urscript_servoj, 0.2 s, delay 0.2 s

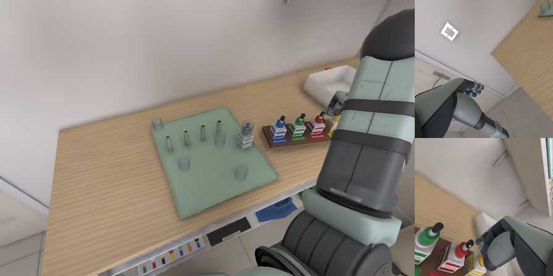R joints 148 36 -77 101 -47 20 -11, 327 -690 154, 29 -17 -94, 65 -68 33, 0, tips 17 37 67, 14 41 105, 5 36 63, -8 33 56. L joints 158 -8 -42 124 -39 -5 -15, 457 325 204, 0 0 -100, -100 0 0, 81, tips 13 10 103, 18 -89 104, 3 -89 105, -11 -90 102. Torso joints 669. Base. Head -33 48. Camera 119 -45 599, 56 -36 -75, -54 -84 0
servoj([2.5816, 0.6212, -1.3462, 1.7565, -0.8166, 0.3436, -0.1903]) # right
rq_move(255) # right
set_thumb([0.017, 0.037, 0.067]) # right
set_index([0.014, 0.041, 0.105]) # right
set_middle([0.005, 0.036, 0.063]) # right
set_ring([-0.008, 0.033, 0.056]) # right
servoj([2.7509, -0.1370, -0.7300, 2.1606, -0.6797, -0.0886, -0.2576]) # left
rq_move(0) # left
set_thumb([0.013, 0.010, 0.103]) # left
set_index([0.018, -0.089, 0.104]) # left
set_middle([0.003, -0.089, 0.105]) # left
set_ring([-0.011, -0.090, 0.102]) # left
set_torso([0.669])
set_base([0.000, 0.000, 0.0000])
set_head([-0.5742, 0.8448])

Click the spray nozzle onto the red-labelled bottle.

servoj([2.5812, 0.6212, -1.3459, 1.7573, -0.8166, 0.3447, -0.1911]) # right
rq_move(129) # right
set_thumb([0.014, 0.004, 0.104]) # right
set_index([0.016, 0.082, 0.106]) # right
set_middle([0.005, 0.064, 0.101]) # right
set_base([0.000, 0.000, -0.0003])
